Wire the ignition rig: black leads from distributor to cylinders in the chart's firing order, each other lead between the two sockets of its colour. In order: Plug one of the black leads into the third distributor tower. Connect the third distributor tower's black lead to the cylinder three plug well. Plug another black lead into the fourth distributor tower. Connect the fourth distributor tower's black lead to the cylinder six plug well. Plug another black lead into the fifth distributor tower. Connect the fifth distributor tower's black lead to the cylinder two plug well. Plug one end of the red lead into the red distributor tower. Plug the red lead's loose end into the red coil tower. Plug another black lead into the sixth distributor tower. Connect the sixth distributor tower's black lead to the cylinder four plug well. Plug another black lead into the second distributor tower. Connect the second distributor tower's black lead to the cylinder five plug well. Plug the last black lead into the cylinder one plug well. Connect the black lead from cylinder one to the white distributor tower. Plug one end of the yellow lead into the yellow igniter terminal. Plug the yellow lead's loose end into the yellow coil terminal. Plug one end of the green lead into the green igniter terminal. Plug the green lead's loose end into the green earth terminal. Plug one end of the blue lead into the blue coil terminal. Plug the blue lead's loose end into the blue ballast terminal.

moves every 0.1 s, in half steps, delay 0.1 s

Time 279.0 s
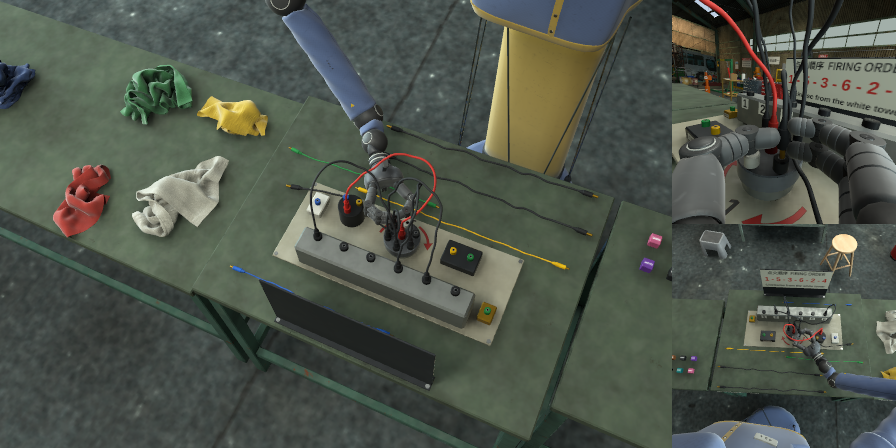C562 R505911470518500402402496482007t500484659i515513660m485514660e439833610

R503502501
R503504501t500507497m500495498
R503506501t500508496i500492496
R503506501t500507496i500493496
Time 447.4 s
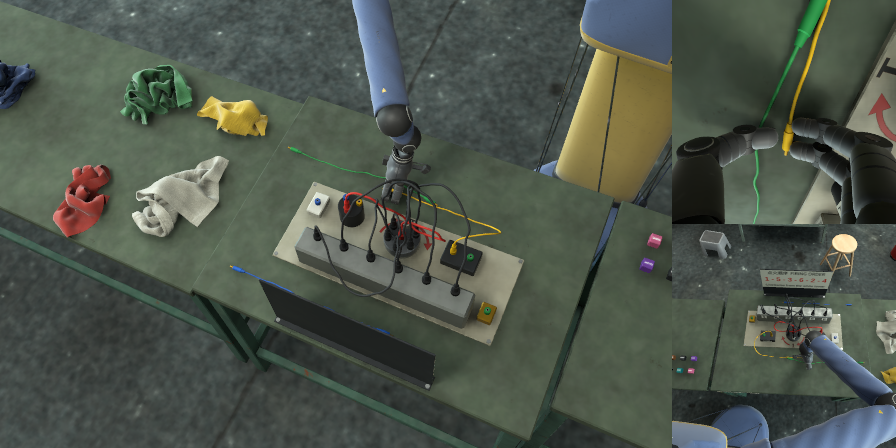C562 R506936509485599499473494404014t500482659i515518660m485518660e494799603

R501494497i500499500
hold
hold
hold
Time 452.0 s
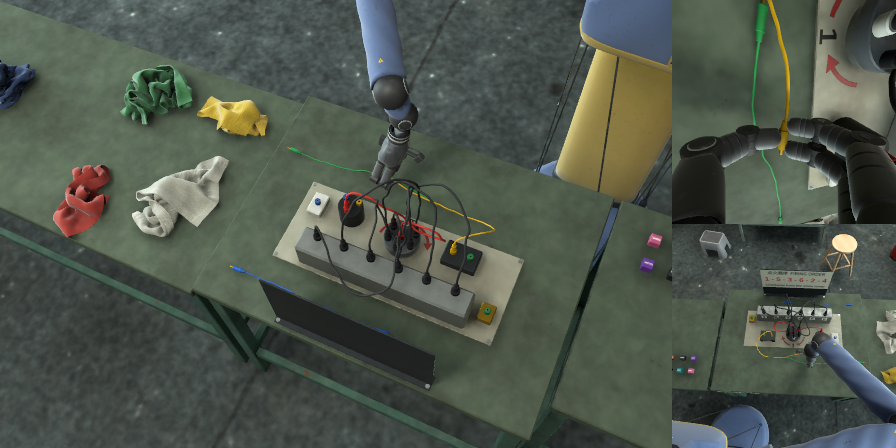C562 R500918509479596482441473424005t500485658i515513660m485512660e496789625

R475468508453548496500
R475468508452546494500
R475468508449544491500
R476470504448540490500
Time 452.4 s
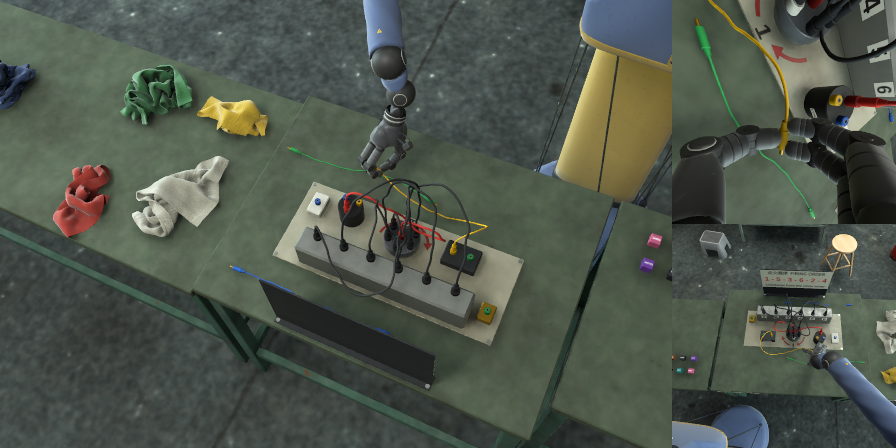C562 R494911511472587460418456462005t500485658i515513660m485512660e502781643

R476472499447536488500
R475472493445534488500
R477474486445530488500i500498499m500498500
R480474478444524487500
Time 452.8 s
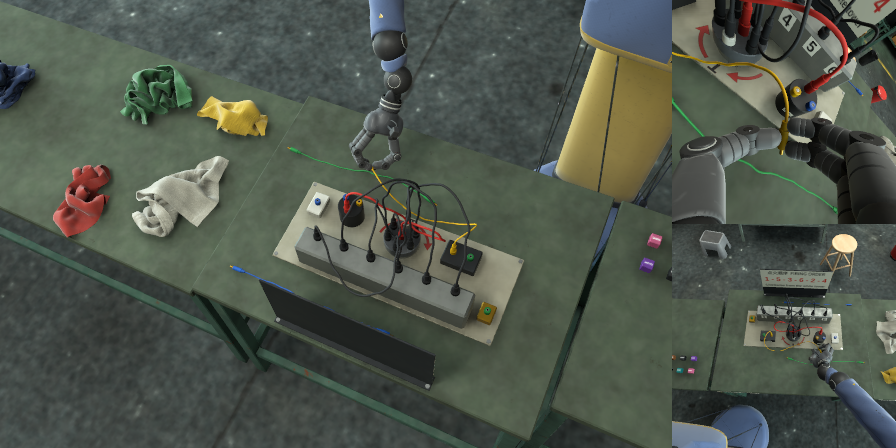C562 R489905509465570438409458503005t500485658i515513660m485512660e505777651

R480478469443518489500
R483482459442516492500
R483490451442512492500
R484500446445510493500e485586433
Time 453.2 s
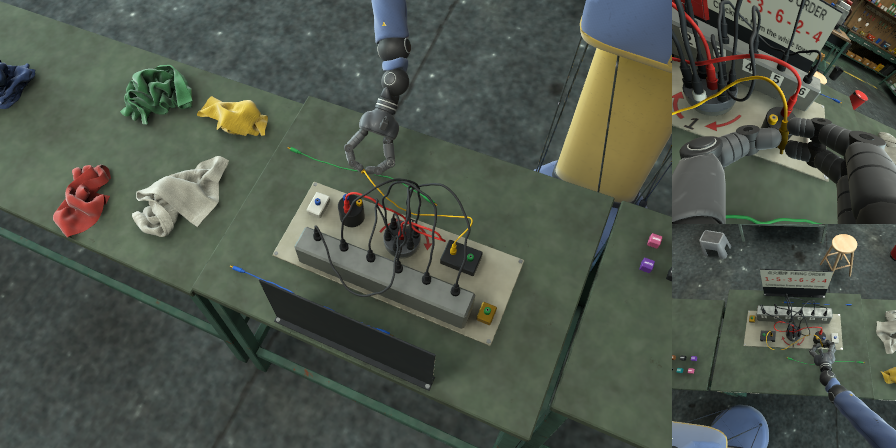C562 R484900501461544419408474530005t500485658i515513660m485512661e503786646

R488510446450506495500
R491514447457504496500
R495518458466504497500
R497512468475502498500
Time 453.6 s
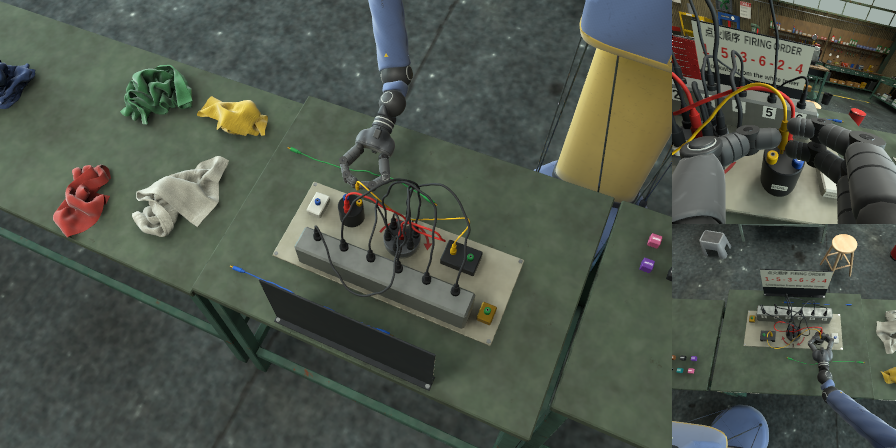C562 R480902489459518410409491540005t500485658i515513660m485512661e502804632

R499504483487502499500
R503500497
hold
hold
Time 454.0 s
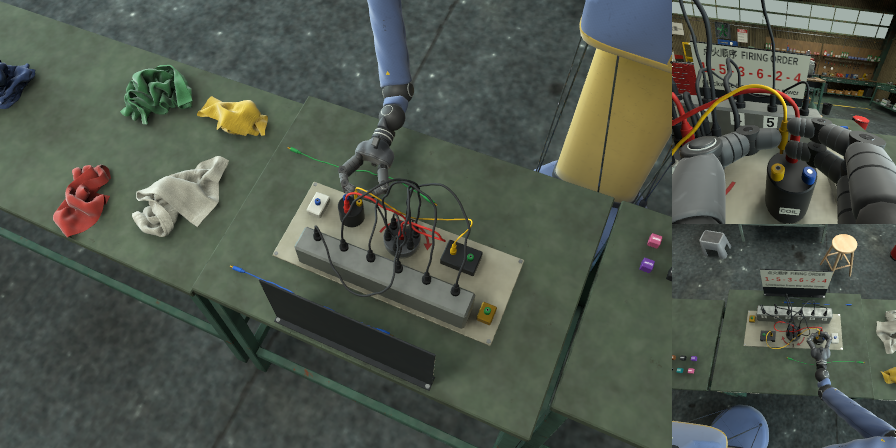C562 R480903486459510410409495541005t500485658i515513660m485512661e502808629

Rt500502500i500497498m500497498
hold
R503500501
R506502504
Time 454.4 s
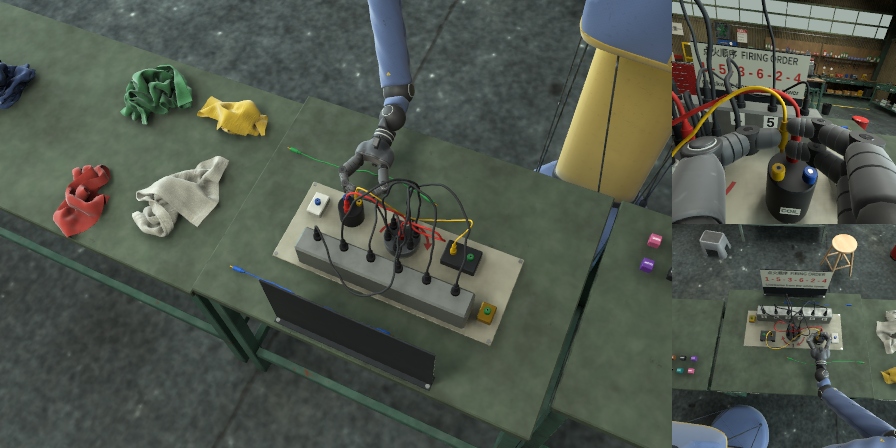C562 R480903486459510410409495541004t500485659i515512659m485512660e502808629

R507504506502500499500t500503499m500496499
R507504506
R507504506t500504498i500497498m500496498
R507506506503500501500t500505497i500496498m500495497
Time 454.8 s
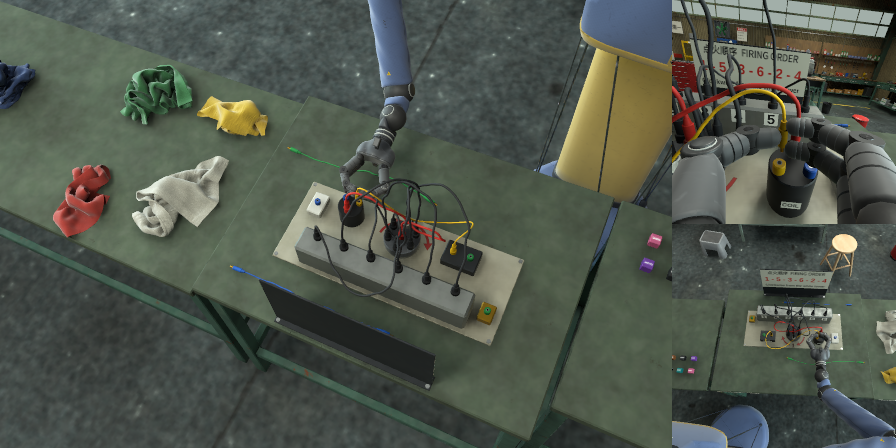C562 R481905487459511410409495541004t500485659i515512659m485512661e502809629

R505506507
R505504507502500499500t500506497i500495498m500494497
R506502504
R504502498t500507496i500495497m500493496
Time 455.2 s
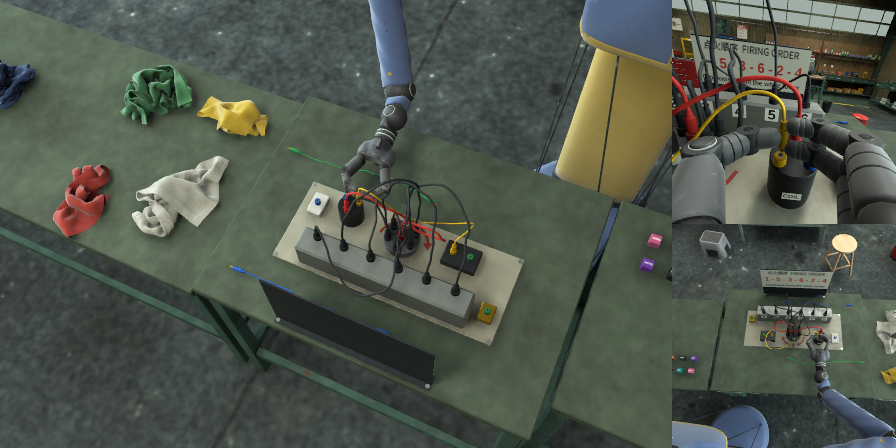C562 R481907488459513410409495541004t500485659i515511659m485512661e503809630

R500502496
R498500496t500509496i500494497m500492496
R499502498
R503496501
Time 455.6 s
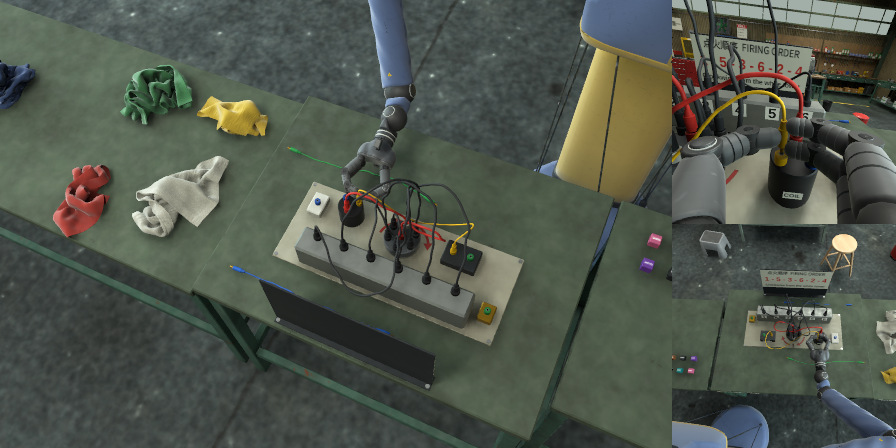C562 R481908487459513410409495541004t500485659i515512660m485512660e503810629

R503496503
Rt500509494i500493495m500491495
hold
hold
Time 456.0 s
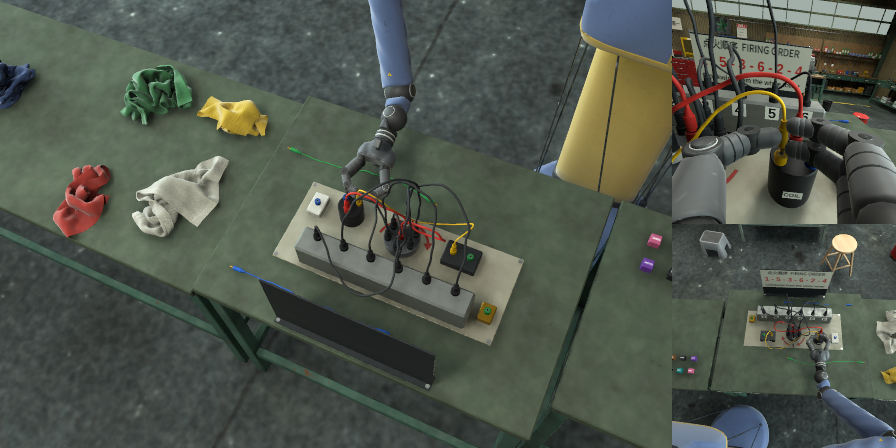C562 R481908487459513410409495541004t500486659i515512660m485512661e503809629

hold
R503498501
R503500503
hold
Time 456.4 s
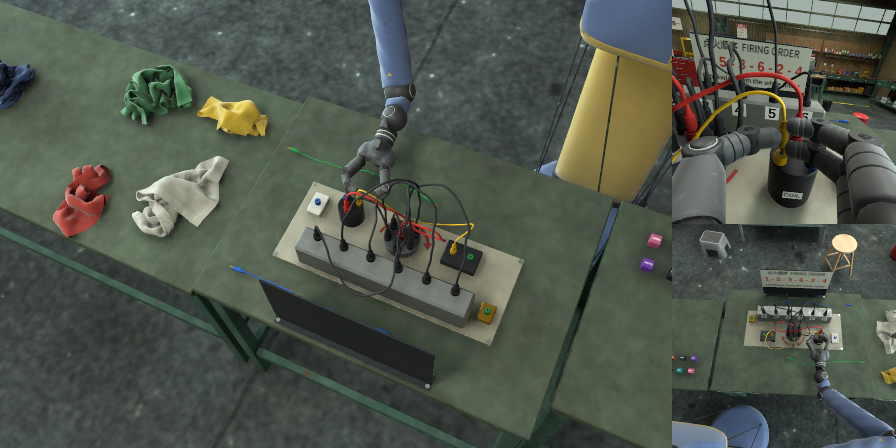C562 R481908487459513410409495541004t500486659i515512660m485512661e503810629

R503502503
R503506501
hold
R503496501
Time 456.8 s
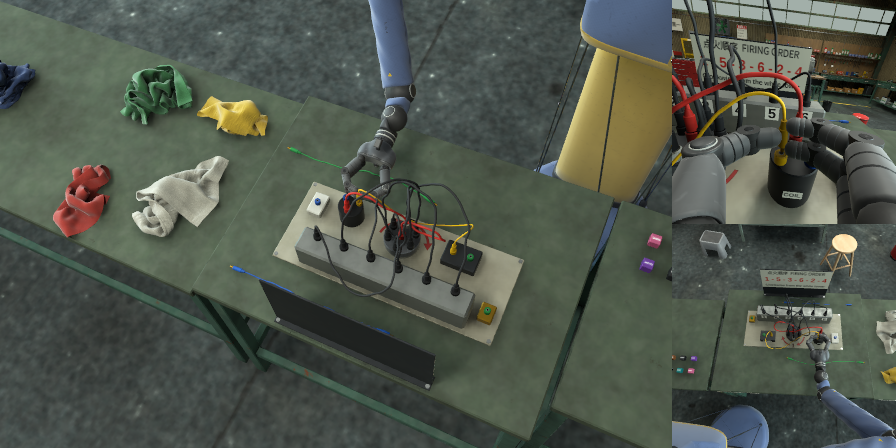C562 R481908487459512410409495541004t500485659i515512659m485512661e503810629

hold
hold
hold
hold
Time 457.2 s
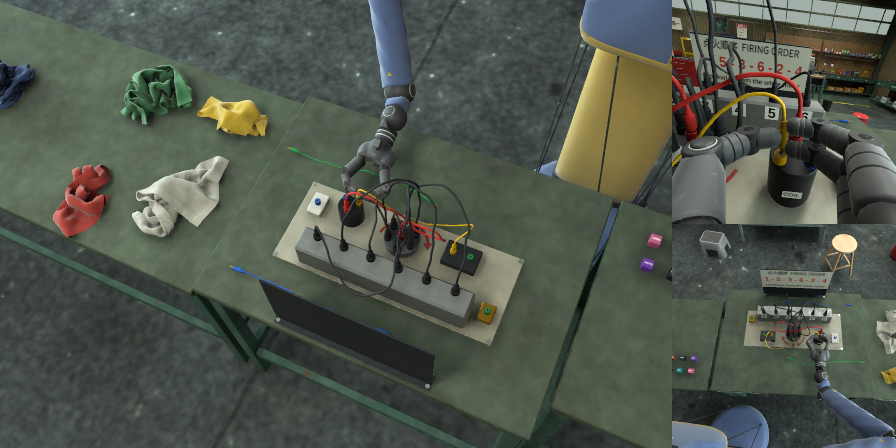C562 R481908488459513410409495541004t500485659i515512659m485512661e503809629

hold
R505496502
hold
R505496502
R505498502
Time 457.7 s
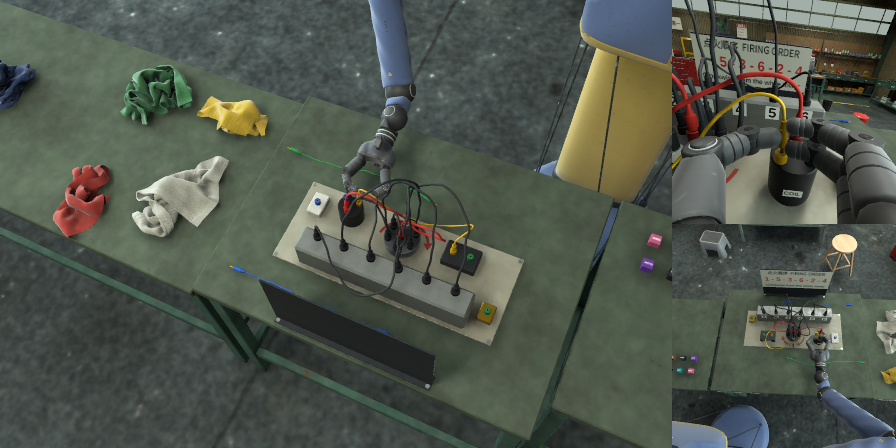C562 R482908488459513410409495541004t500485659i515512659m485512661e503809630

R503500503
R503502501
R503504501i500493496
R503504501
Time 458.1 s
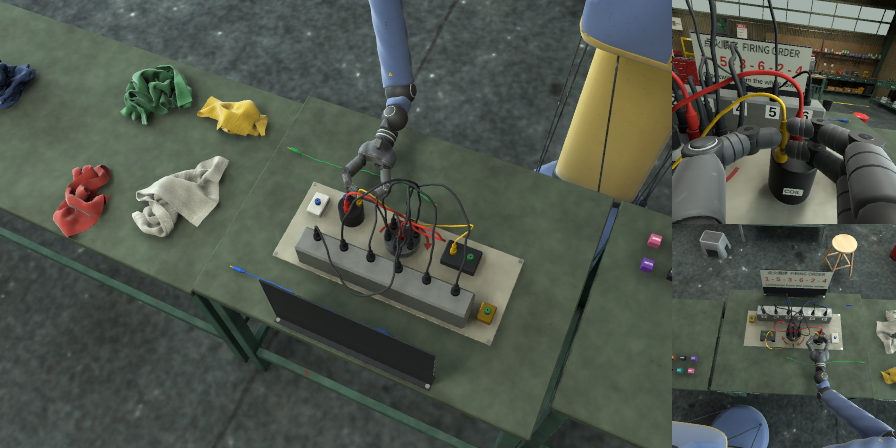C562 R482908488459513410409495541004t500485659i515512659m485512661e503810629

R503504501
hold
hold
R503498501t500507496i500495498m500493497
Rt500502499i500498499m500498499
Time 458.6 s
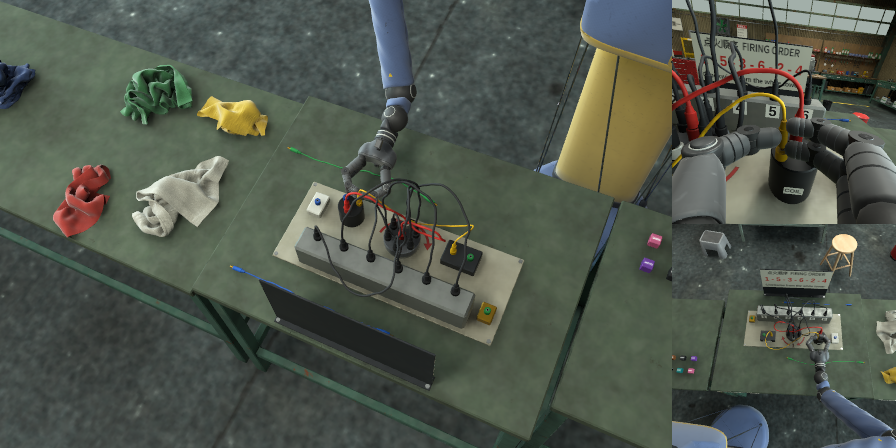C562 R482909488459513410409495541004t500485659i515512659m485512661e503810629

R503494501t500499500i500501500m500501500
R502492499t500497500i500502500m500502500
R499488494t500496500i500504500m500504500
R501484491t500499500i500501500m500501500
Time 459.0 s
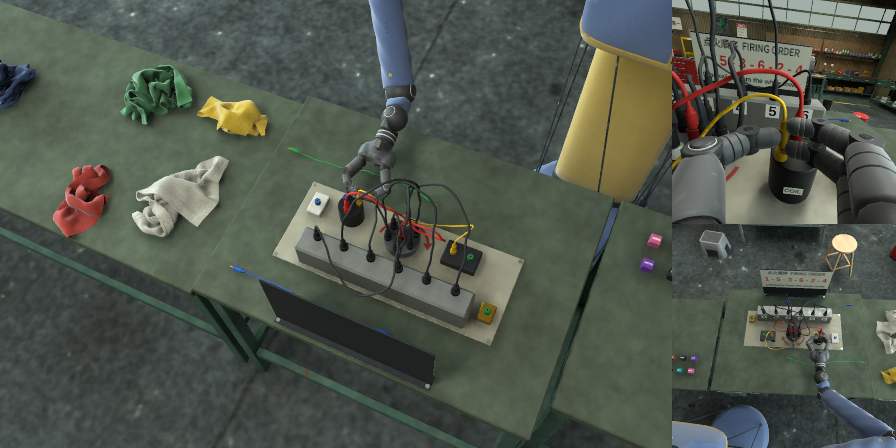C562 R481908488459513410409495541007t500484659i515513660m485513661e503810629

R501484491t500499500i500501500m500501500
R499486492m500501500
R500490496
hold
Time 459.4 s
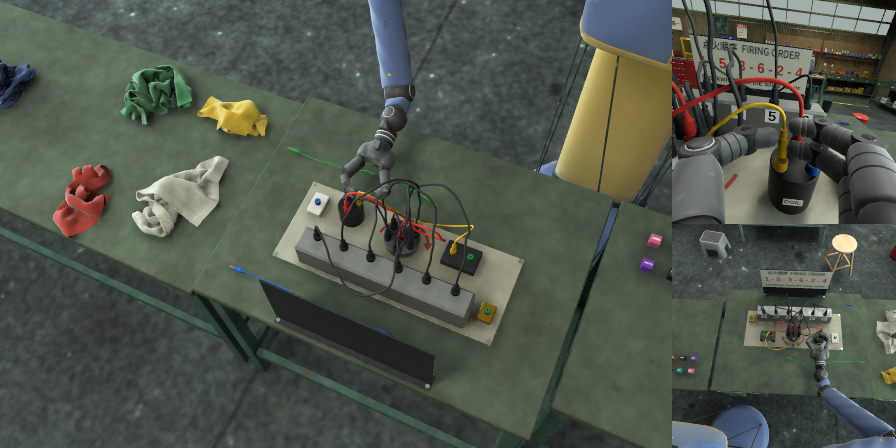C562 R481906486459513410409495541010t500482659i515514660m485515661e502809629

hold
Rt500506499i500496500m500494499
hold
R503496501t500501499i500495500m500498499
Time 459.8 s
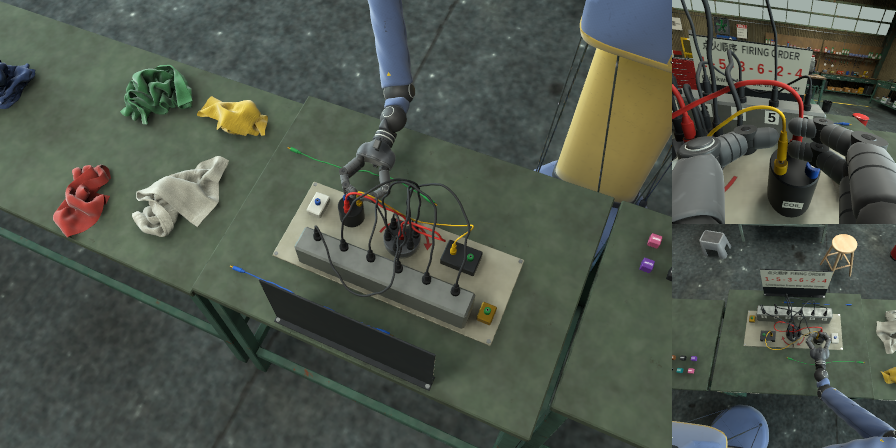C562 R481906486459513410409495541007t500484659i515513660m485514661e502809629

Ri500495500m500500499
Rt500499499i500495500
Ri500495500
Ri500495500
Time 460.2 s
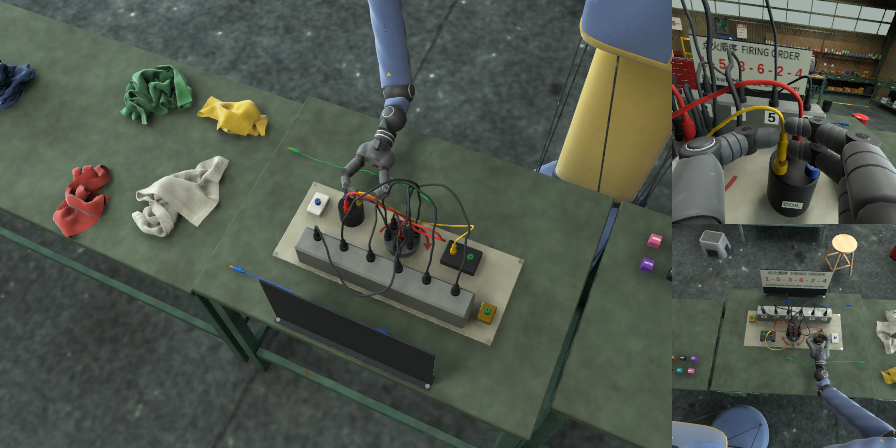C562 R481906486459513410409495541006t500483659i515509660m485514661e502809629

Ri500497499
Rt500508496i500495496m500494497
Rt500514492i500491493m500489494
Rt500519489i500487491m500486492
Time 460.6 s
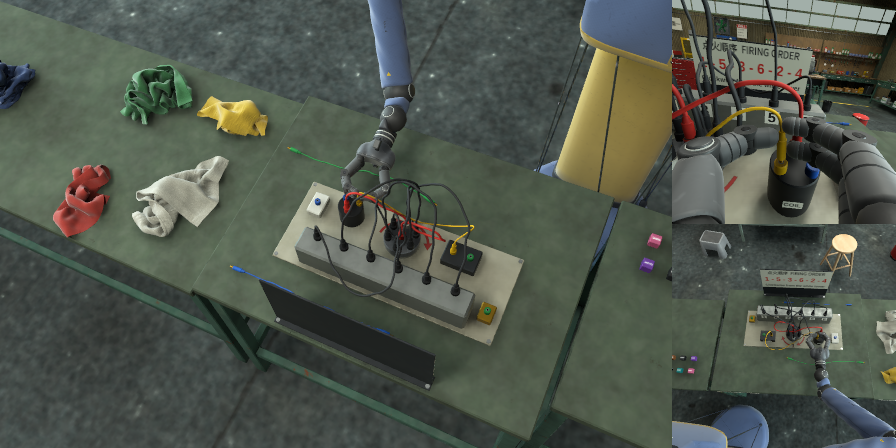C562 R481906486459513410409495541004t500484659i515506660m485513660e502809629

Ri500487492m500486493
Ri500487492m500486492
Rt500516490i500486492m500485492
Rt500517490
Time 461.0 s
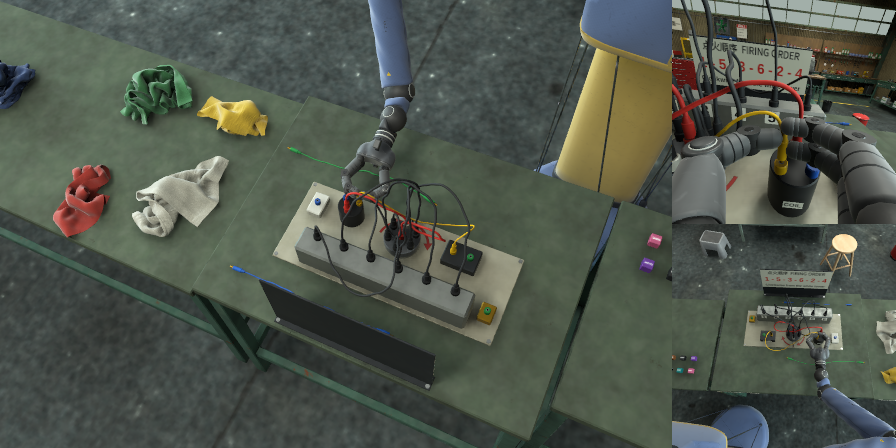C562 R481906486459513410409495541000t500487657i515505659m485513660e502809629

Rt500517489m500484491
Ri500486491
R503502501
R502510506t500517489
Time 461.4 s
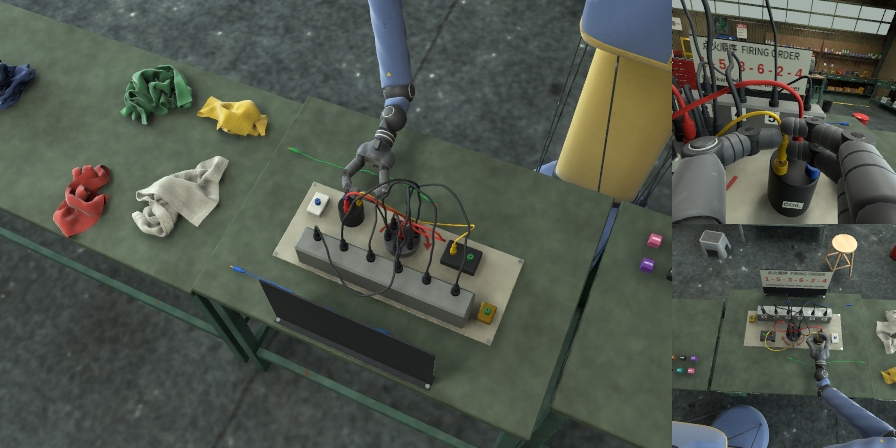C562 R481906486459513410409495541000t500487657i515505659m485513660e502809629

R503518507
R502524506
R501524502
R502528504
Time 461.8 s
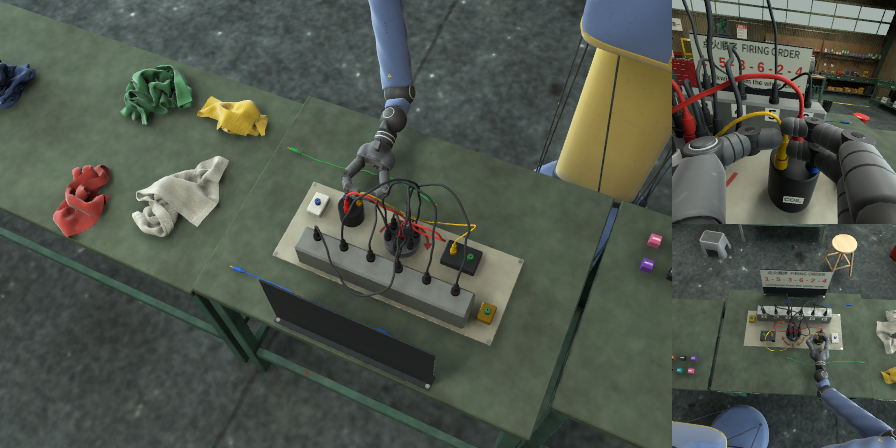C562 R481908486459512410409495541000t500487657i515505659m485513660e503811628

R502530504
hold
R502522504
R502508504
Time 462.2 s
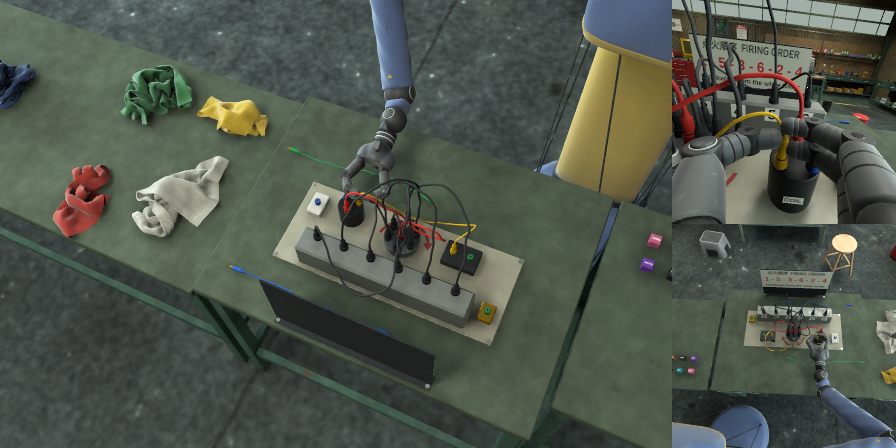C562 R481908486459512410409495541000t500487657i515505659m485513660e503811629

R502502504
hold
hold
R503500503
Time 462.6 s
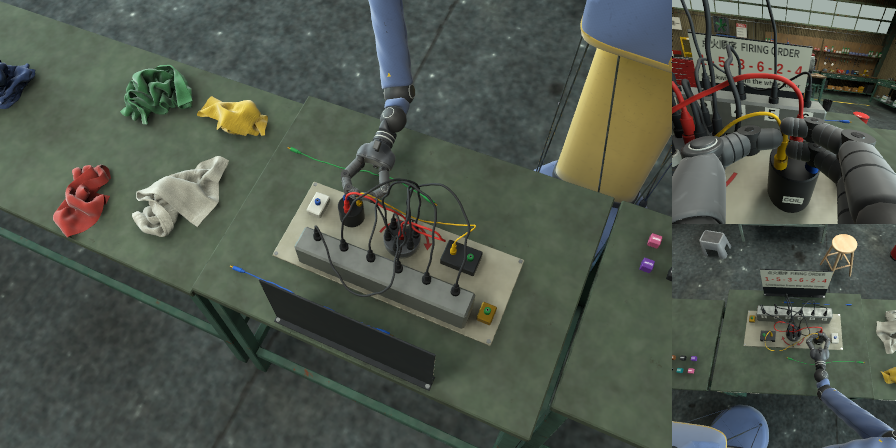C562 R481907486459513410409495541000t500487657i515505659m485512660e503810629

R503498503
R502496504
R502492504
hold
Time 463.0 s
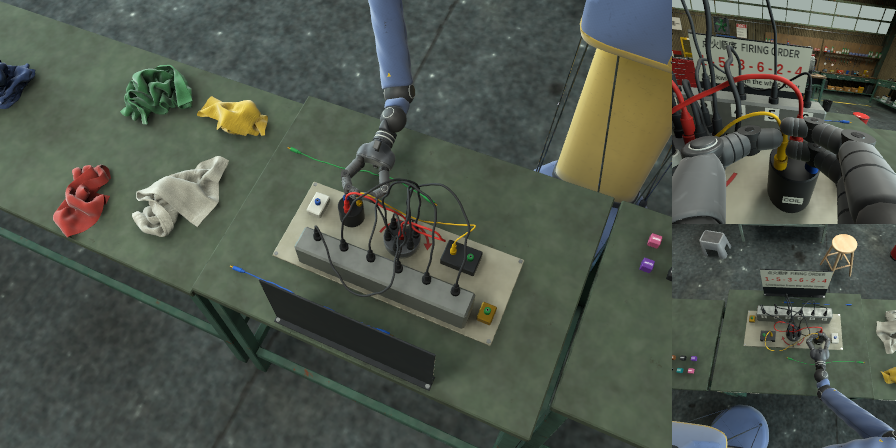C562 R481907486459513410409495541000t500487657i515505659m485512660e503810630

Rm500484491
hold
hold
R503500503t500518489i500485491
